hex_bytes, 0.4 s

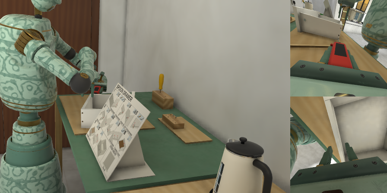R -274 498 1663, 2 100 0, 100 -2 0, 41. L -274 583 2004, 0 13 -99, -100 -1 0, 42. Base. Camera 644, 2 28 96, 100 -7 0

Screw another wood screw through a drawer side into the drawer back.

8008008008008008009F98027FF8127FE81C805B6A800800800
